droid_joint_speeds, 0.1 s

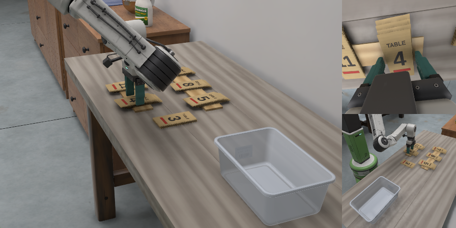R joints 48 55 -125 135 42 -95 94, 600 143 830, 0 0 -100, 5 -100 0, 74. Torso joints 486. Base. Camera 113 -1283 1498, 36 82 -44, 92 -40 0

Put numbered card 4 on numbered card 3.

[0.00, 0.00, 0.00, -0.01, 0.00, 0.01, 0.00, 0.23, 0.000, 0.000, 0.000, 0.00]
